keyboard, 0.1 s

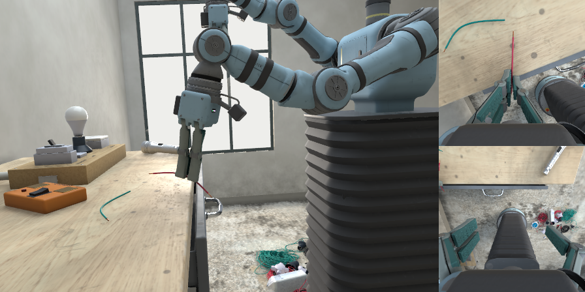R 7 -111 920, 0 100 0, -6 0 100, 120. L -63 126 590, -24 97 2, 32 6 94, 2. Camera 1070, -1 14 99, 100 5 0

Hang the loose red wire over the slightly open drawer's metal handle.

L> x2
